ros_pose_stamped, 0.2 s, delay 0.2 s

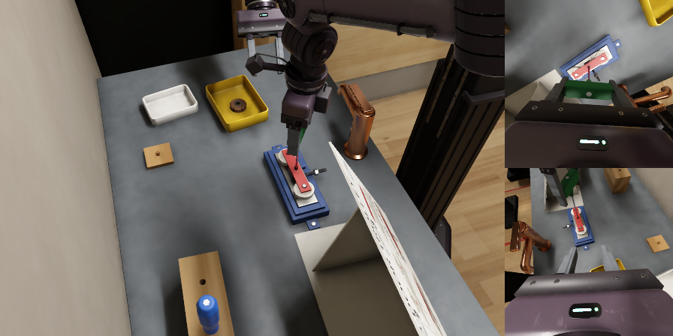R 410 -24 169, 11 74 -66, 99 -14 0, 44. L 397 165 162, 0 0 -100, -56 -83 0, 75. Base. Camera 612 704 774, -14 -61 -78, -97 24 -2
right_pose: {position: {x: 0.4096, y: -0.0243, z: 0.1692}, orientation: {x: -0.689, y: -0.596, z: -0.313, w: 0.270}}
right_gripper: {position: 0.0441}
left_pose: {position: {x: 0.3969, y: 0.1654, z: 0.1621}, orientation: {x: -0.956, y: 0.293, z: -0.001, w: 0.001}}
left_gripper: {position: 0.0754}
base: {forward: 0.0000, left: 0.0000, turn_left: 0.000}

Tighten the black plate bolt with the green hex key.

right_pose: {position: {x: 0.4090, y: -0.0240, z: 0.1690}, orientation: {x: -0.688, y: -0.596, z: -0.313, w: 0.270}}
left_pose: {position: {x: 0.3965, y: 0.1640, z: 0.1618}, orientation: {x: -0.989, y: -0.148, z: 0.002, w: -0.002}}
left_gripper: {position: 0.0656}
base: {forward: 0.0000, left: -0.0002, turn_left: -0.001}
